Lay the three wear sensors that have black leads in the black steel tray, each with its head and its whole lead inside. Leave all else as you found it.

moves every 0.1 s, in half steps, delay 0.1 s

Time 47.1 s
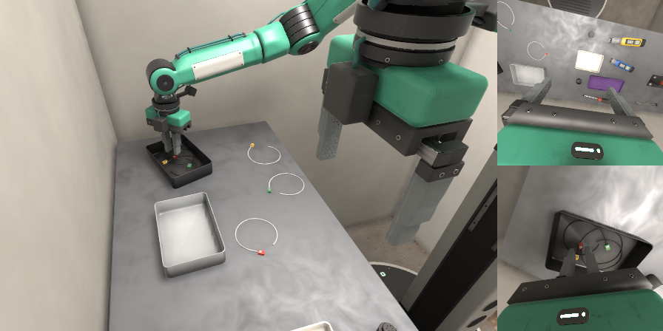C537 R448622428498600500591502460041e534550461 L528550305500600500531500405110e577506227

R502392500500500498529
R502398500500500500500
R502416500
R502442500
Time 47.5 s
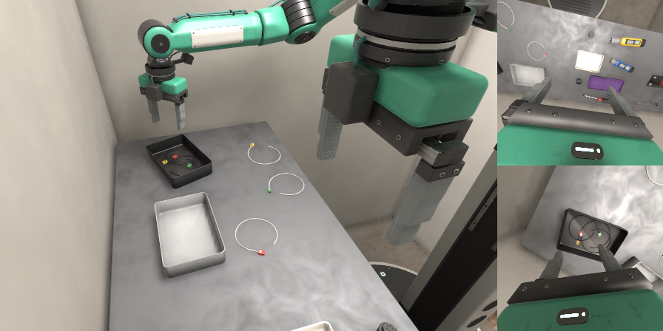C537 R448600428498600500591502460070e533545467 L528550305500600500531500405110e577506227

R502472500
hold
R502500500
R502500500
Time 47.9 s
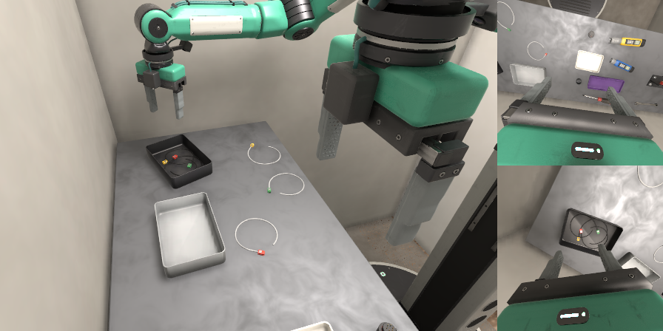C537 R448597428498600500591502460070e533544468 L528550305500600500531500405110e577506227

hold
hold
hold
hold
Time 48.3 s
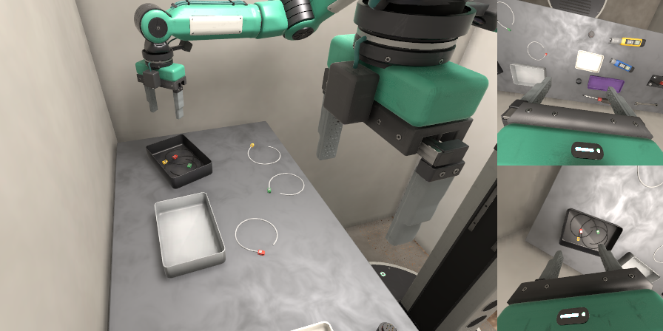C537 R447597428499600500591501460070e533544468 L528550305500600500531500405110e577506227

hold
hold
hold
hold
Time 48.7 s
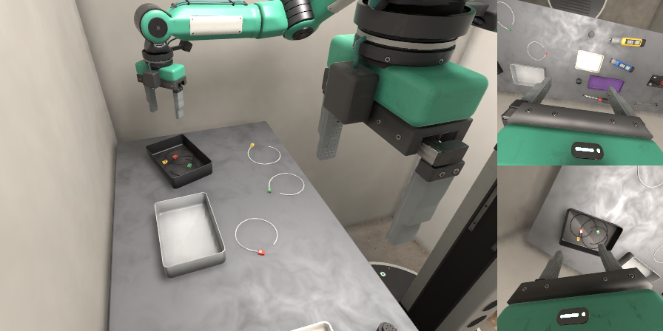C537 R447597428499600500591501460070e533544468 L528550305500600500531500405110e577506227

done
